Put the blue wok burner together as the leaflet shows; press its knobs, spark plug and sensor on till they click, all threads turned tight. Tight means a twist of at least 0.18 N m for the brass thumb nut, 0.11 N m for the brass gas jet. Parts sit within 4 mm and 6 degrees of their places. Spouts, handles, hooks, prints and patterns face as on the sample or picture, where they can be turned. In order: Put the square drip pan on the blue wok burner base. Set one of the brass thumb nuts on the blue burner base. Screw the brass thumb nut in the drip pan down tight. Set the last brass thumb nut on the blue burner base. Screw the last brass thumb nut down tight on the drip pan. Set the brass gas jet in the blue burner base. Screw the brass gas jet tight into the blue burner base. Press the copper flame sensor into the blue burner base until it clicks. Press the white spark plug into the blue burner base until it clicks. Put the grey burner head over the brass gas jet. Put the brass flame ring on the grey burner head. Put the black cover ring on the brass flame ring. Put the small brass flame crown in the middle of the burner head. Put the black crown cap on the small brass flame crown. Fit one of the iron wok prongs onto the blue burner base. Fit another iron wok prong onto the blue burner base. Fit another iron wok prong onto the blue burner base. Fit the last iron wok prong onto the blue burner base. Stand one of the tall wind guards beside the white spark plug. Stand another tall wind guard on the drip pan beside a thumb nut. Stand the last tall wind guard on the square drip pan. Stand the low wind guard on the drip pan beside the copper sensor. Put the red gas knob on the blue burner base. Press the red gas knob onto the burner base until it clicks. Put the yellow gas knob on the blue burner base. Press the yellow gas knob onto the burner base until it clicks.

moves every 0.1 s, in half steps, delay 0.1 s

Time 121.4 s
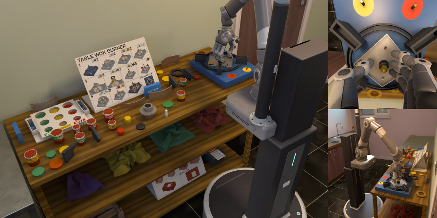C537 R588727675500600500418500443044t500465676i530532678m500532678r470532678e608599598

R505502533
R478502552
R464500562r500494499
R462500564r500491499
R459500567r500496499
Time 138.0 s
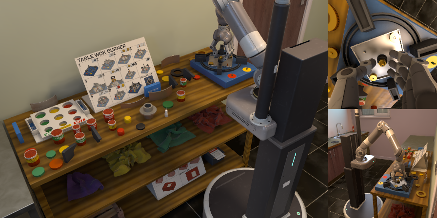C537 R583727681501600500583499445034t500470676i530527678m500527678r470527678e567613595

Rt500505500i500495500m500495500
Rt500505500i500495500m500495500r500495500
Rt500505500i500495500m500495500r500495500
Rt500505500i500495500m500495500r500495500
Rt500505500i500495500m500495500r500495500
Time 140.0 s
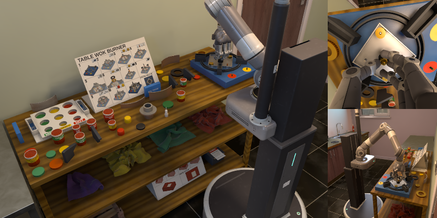C537 R581727681500600500540500408015t500484674i530503673m500522679r470504673e560618594

R509500497501502498500
hold
Rt500519492
Rt500514494m500484494
Rt500505498m500494498
Rt500499500i500501500m500501500r500501500
Rt500498500i500502500m500502500r500502500
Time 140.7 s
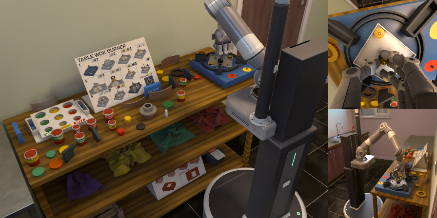C537 R581727681500600500538500408016t500483675i530503673m500522679r470504673e559618593

R509500499t500498499i500504500m500504500r500504500
Rt500498499i500505500m500505499r500505500
Rt500494500i500514503r500514503
Rt500492500i500515504m500500499r500515504
R500498500t500492501i500514504r500513504
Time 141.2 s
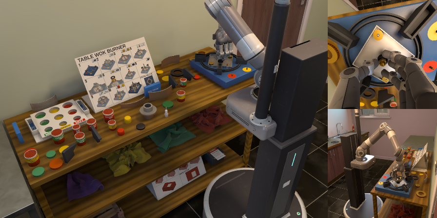C537 R583727681500600500538500407026t500478675i530509674m500527678r470510674e560618593

R500484500t500498501m500498500r500508503
R500470500i500505501
R500466500m500499500r500503500
R500468500r500502500
R500482500
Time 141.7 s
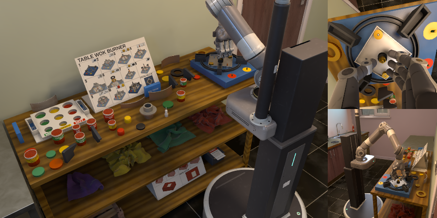C537 R583722681500600500538500407029t500473676i530524677m500525678r470523678e561616592

R500494500
hold
hold
R498480499500496500500i500501501
R492460500500488500500t500504499i500499500m500498500r500498500
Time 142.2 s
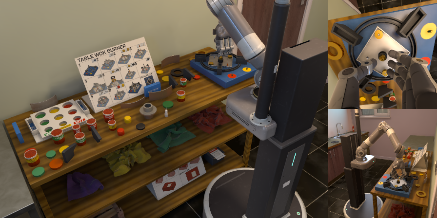C537 R582719681500600500538500407029t500473676i530524678m500525678r470524678e561615591

R477454499499468502500t500502500r500499500
R463462499499448502500t500506498i500498499m500497499r500497499
R454476499499436502500t500500501i500499500m500499500r500499500
R451488497499432502500t500499500
R453498498499432502500r500501501
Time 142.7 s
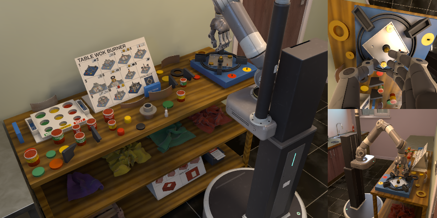C537 R575710681499600500569501427022t500477675i530523677m500523678r470522678e567609587

R452502500501434502500
R453504498501434502500
R453506498501434502500
R453508498501432502500
R453508498501432502500
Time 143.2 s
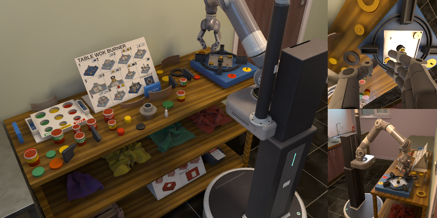C537 R562710681498600500599502483025t500475676i530523678m500523678r470523678e570607588

R453506498501434502500
R453506498501434502500
R453508498503434503500
R453508498503432503500
R453508498501432504500
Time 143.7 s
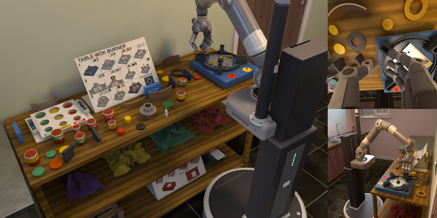C537 R548712680497600499589503546025t500475676i530523678m500523678r470523678e571608591

R454508501503434503500
R453506498503434503500
R451506496503434503500
R453508498503434503500
R454508501503432503500
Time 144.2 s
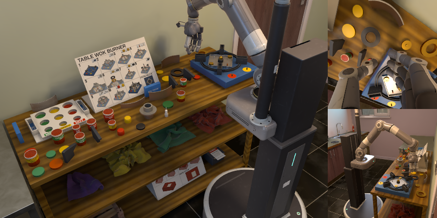C537 R535714680495600499543503590025t500475676i530523678m500523678r470523678e571610594

R453508498503432503500
R453506498505434506500
R453506498505434506500
R454508499505434504500
R453508498505434504500
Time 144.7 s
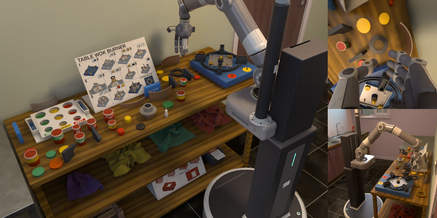C537 R522716680493600498479500598025t500475676i530523678m500523678r470523678e571613599

R453508498505434504500
R453508498505432504500
R453506498507432504500
R453506498507434504500
R453506498505434504500
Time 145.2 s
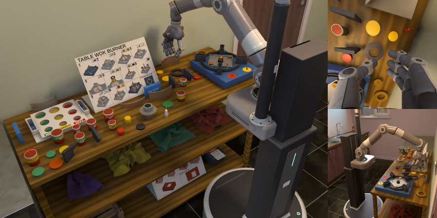C537 R508719679491600498424494565025t500475676i530523678m500523678r470523678e569618604

R453508498505434504500
R452508500507434504500
R454508499507434504500
R454508499507434504500
R452508500509432505500
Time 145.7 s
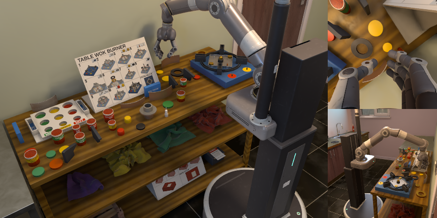C537 R495721679489599498401489507025t500475676i530523678m500523678r470523678e566626610

R453508498509432505500
R453508498507434504500
R453510498507434504500
R453512498509434505500
R454514499509440505500
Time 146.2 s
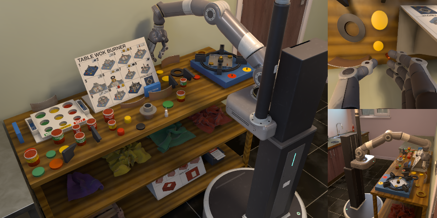C537 R482723679487599497417488445025t500475676i530523678m500523678r470523678e561636614

R467518498505456504500
R482522499503472503500
R492514500
R498504499502496501500
hold
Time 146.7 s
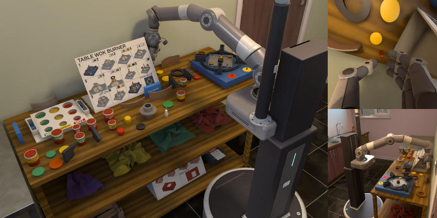C537 R475727679486599497443489419025t500475676i530523678m500523678r470523678e557644616

hold
R497516503
R492534506498502499500
R493550504
R497554503
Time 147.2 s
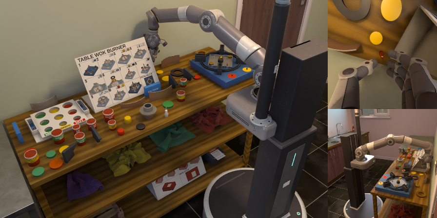C537 R474731679486599497443489419025t500475676i530523678m500523678r470523678e556647617

R502546501
R502536501
R500520500
hold
hold
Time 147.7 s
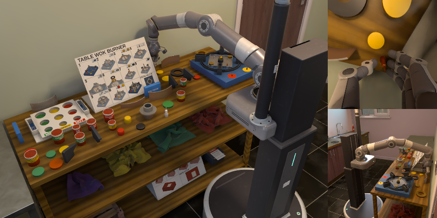C537 R473742680487599496443489419025t500475676i530523678m500523678r470523678e555652619

hold
Rt500504500i500497500m500496500r500495500
Ri500496500m500495500r500494500
Rt500504500i500496500m500495500
Rt500504500i500496500m500495500r500494499
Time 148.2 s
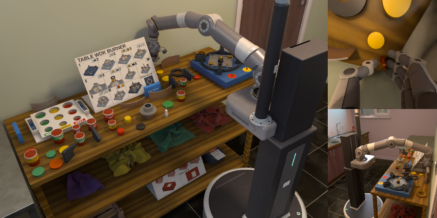C537 R473742680486599497443489419019t500477676i530521678m500520678r470519679e555652619

Rt500504500i500496500m500495500r500494499
Rt500504500i500496500m500495500r500494500
Rt500504500i500496500m500495500r500495500
Rt500499500i500496500m500499499r500496500
Rt500499500i500496500m500500499r500495500
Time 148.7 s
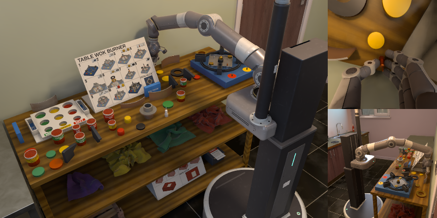C537 R473742680486599497443489419010t500482676i530515678m500515679r470512678e555652619

Ri500496500r500495500
Ri500496500
Ri500495500
Ri500495500
Rt500504498i500499499m500498499r500498499
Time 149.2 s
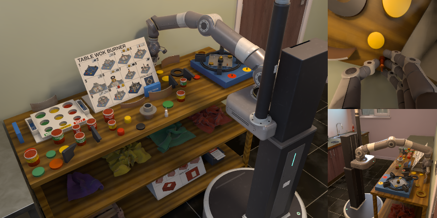C537 R473742680486599497443489419012t500480676i530509678m500515678r470507678e555652619

Rt500512496i500497498m500494498r500494498
Rt500518493i500494497m500490497r500491496
Rt500517493i500493497m500489496r500491496
Rm500486495
Rt500512495m500483494
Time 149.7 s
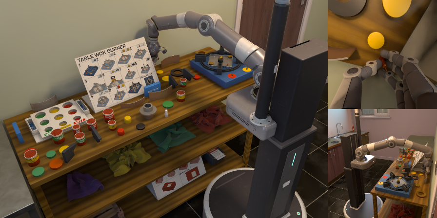C537 R473742680486599497443489419007t500487674i530502675m500518679r470498674e555652619

Rm500482493
Ri500499500r500499500
R500496500
R500476500
R502454499
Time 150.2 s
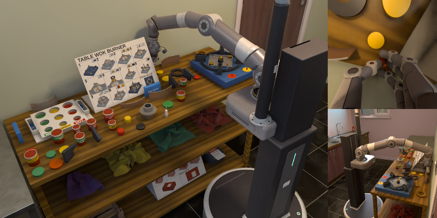C537 R473742680486599496443489419007t500488674i530500674m500518679r470496674e555651619

R513432498
R528424498499502502500
R556432496499504502500i500499500m500481493r500499500
R583452494498506501500e562408483
R600472493497508503500
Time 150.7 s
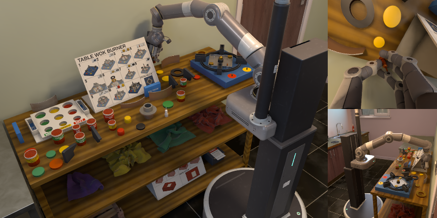C537 R482724679485599497441489420007t500488674i530500674m500518679r470495674e562637616

R607484493497510503500
R609490492498510501500
R609490492496508501500t500511496m500480492
R609490493496508501500
R609492493498508501500
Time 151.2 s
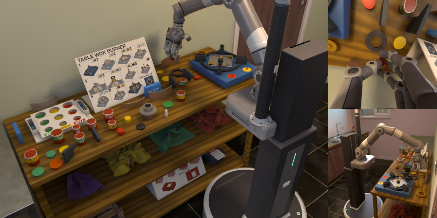C537 R511720676482598497435485426007t500487674i530499674m500518679r470495674e582616610

R609492492497508503500
R609490492495510503500
R609490493496510501500
R609492493496508501500
R607490491496508501500
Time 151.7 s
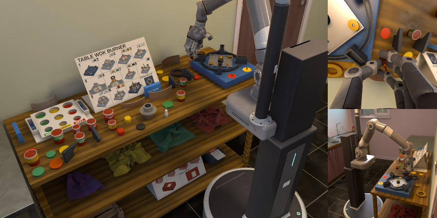C537 R541718674478598496429482432007t500487674i530499674m500518679r470495674e600604603

R609490493498508501500
R609492493497508503500i500499500m500479492r500499500
R609492493495508503500
R607492493496508501500
R603496492496508501500
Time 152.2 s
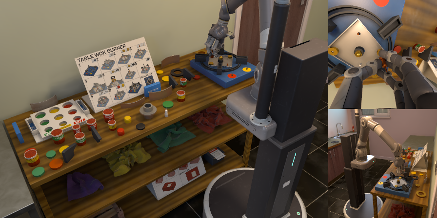C537 R571715671475597495424478439007t500487675i530499674m500517679r470494674e612597594

R594508493498508501500
R583520496498508501500
R553532497
R526538497498502499500
R506524500m500478491
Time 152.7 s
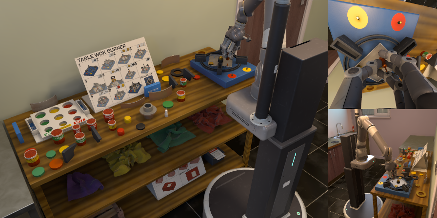C537 R592720669473596495421475444007t500487675i530498674m500517679r470494674e620596592

R502508501
hold
hold
R498500499500498500500
R498502499501490498500
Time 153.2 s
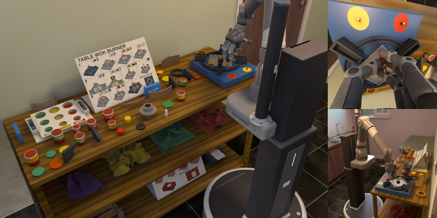C537 R593722669474596495421475444007t500487675i530498674m500517679r470494674e620597594

R500502500503480497500
R498504501503474497500
R498504501502470499500
R498504501502470499500
R499506502501474498500
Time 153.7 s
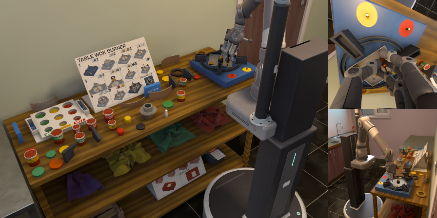C537 R592723669477597491435478427007t500487675i530498674m500517679r470494674e620598596

R498508501501482498500
R498510501
R501508498
R501508498
R500510500
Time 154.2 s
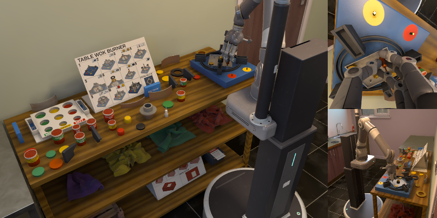C537 R592725669479597489443479421007t500487675i530498674m500517679r470494674e620600598

R500510500t500511496m500477490
hold
hold
R500504500
hold
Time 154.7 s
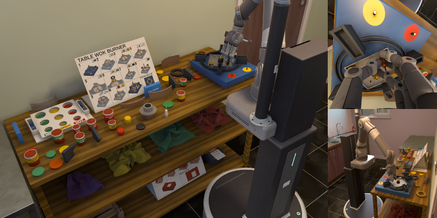C537 R592727669479597490443479421007t500487675i530498674m500517679r470494674e620600599

hold
R500510500
R500516500
R501520498
R501522498
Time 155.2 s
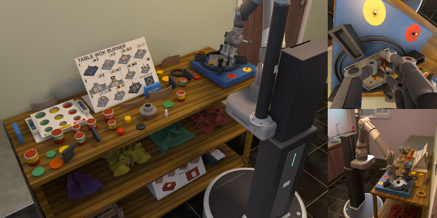C537 R592728670479597490443479421006t500487675i530498674m500517678r470494674e621600600

R499526498
R499528498t500516493i500499500m500485496
R499522498
R501522498500498500500
hold
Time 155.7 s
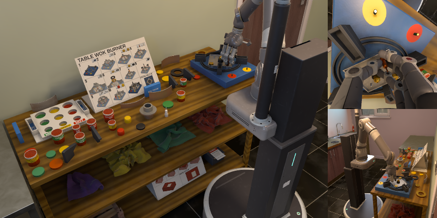C537 R592729669479597490442479421007t500489674i530498673m500519680r470494674e620601601

hold
R499514498
R499506498
R499500498
R499494498
R499492498
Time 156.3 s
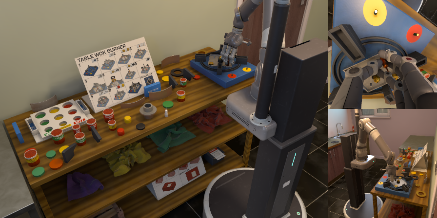C537 R592729669480597489443479421007t500489674i530498674m500519680r470494674e620601600

Rt500515493m500482494r500499500
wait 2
R500494500t500508497m500491497
Rt500500499m500500499r500501500
Rt500498500i500502500m500501500r500502500
Rt500497499i500503500m500503499r500504500
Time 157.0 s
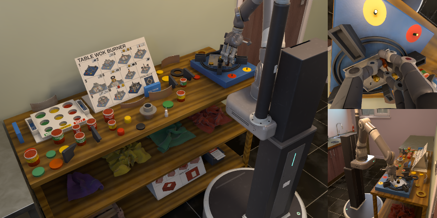C537 R592729669479597489443479421008t500488675i530498674m500520681r470493674e621601600

Rt500497499i500505500m500503499r500505500
R500496500t500492500i500514502m500506499r500515502
R500484500t500489501i500518503m500505499r500521504
R500472500t500492501i500517503m500500499r500521504
R501466498t500496501i500511502m500497499
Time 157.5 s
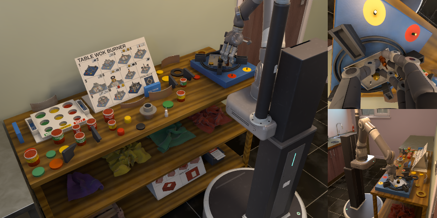C537 R592727669479597490443479420021t500481675i530509676m500525680r470506675e621600599

R500470500i500506501r500508501
R500482500
Rm500499499
hold
hold
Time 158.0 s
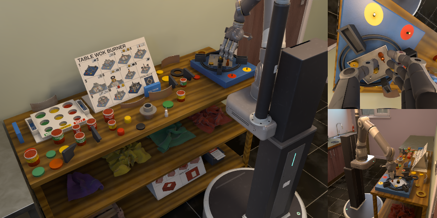C537 R592720669479597490443479420022t500477676i530521678m500522678r470521678e620598596

R497478497t500497500i500503500m500502500r500503500
R492456491500498500500
R473450471502490499500
R455458449503484497500
R439476431503480497500
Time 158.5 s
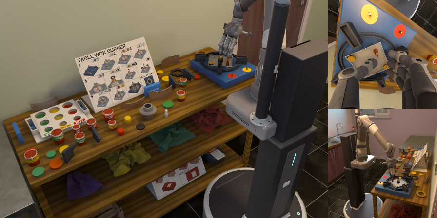C537 R588712665480597490447480418026t500474676i530523678m500524678r470524678e619595590

R432494423505476497500
R430508420503474497500
R430512420503474497500
R428512421503474497500
R428510421503476497500
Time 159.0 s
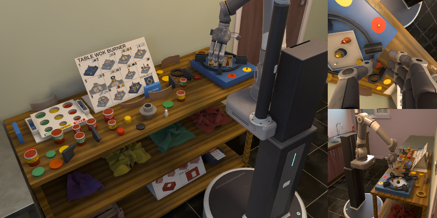C537 R569712644486598490467486407027t500474676i530524678m500524678r470524678e613590576

R430510420502476499500
R430512420502474499500
R428512420503474497500
R428512421503474497500
R428512421501474498500
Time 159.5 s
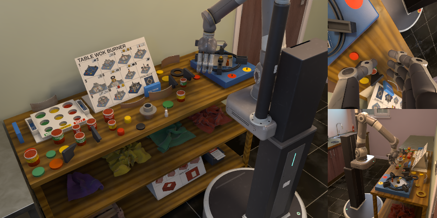C537 R549715622492599491490490401027t500474676i530524678m500524678r470524678e608589569

R430512420501474498500
R430512420501476498500
R430510420501476498500
R430510422501474498500
R428512421501474498500
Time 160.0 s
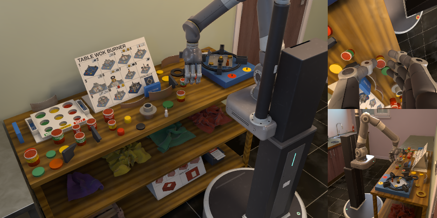C537 R529718601497600491514491401027t500474676i530524678m500524678r470524678e602590570

R428512420499474498500
R428512420499474498500
R430512420501476498500
R432512423501476498500
R436514428499476498500
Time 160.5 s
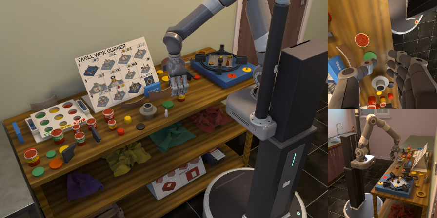C537 R509722579503600491537491407027t500474676i530524678m500524678r470524678e589595578

R442518436498480499500
R458522454498486499500
R475524472500490500500
R491516489
R499504498
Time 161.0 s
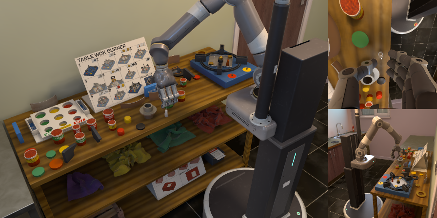C537 R497727566506599491550489414027t500474676i530524678m500524678r470524678e574602582

hold
hold
hold
hold
R499518504
R498538506
